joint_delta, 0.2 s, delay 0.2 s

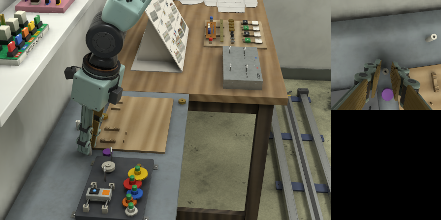R joints 5 39 107 -9 20 18, 856 -87 41, 25 -7 -97, -26 -96 0, 23. Torso joints 28. Base. Camera 542 870 759, 9 -84 -53, -99 -10 0

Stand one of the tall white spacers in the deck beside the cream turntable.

R500499504500491500477 B500500500
